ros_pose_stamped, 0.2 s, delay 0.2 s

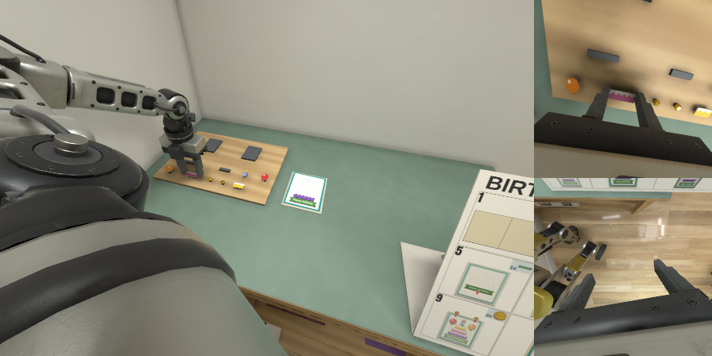R 319 -271 1037, 0 0 -100, 71 -71 0, 100. L 250 581 879, 0 0 -100, 52 -85 0, 44. Base. Head 49 44. Camera 94 62 1323, 47 55 -69, 75 -66 0
right_pose: {position: {x: 0.3189, y: -0.2705, z: 1.0371}, orientation: {x: -0.924, y: -0.383, z: -0.002, w: 0.000}}
right_gripper: {position: 0.0997}
left_pose: {position: {x: 0.2501, y: 0.5807, z: 0.8790}, orientation: {x: 0.963, y: 0.270, z: -0.001, w: 0.002}}
left_gripper: {position: 0.0435}
base: {forward: 0.0000, left: 0.0000, turn_left: 0.000}
head: {pan: 0.855, tilt: 0.763}

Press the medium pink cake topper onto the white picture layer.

left_pose: {position: {x: 0.2515, y: 0.5794, z: 0.8906}, orientation: {x: 0.963, y: 0.270, z: 0.000, w: 0.002}}
left_gripper: {position: 0.0351}
base: {forward: -0.0001, left: 0.0000, turn_left: 0.000}
head: {pan: 0.853, tilt: 0.762}
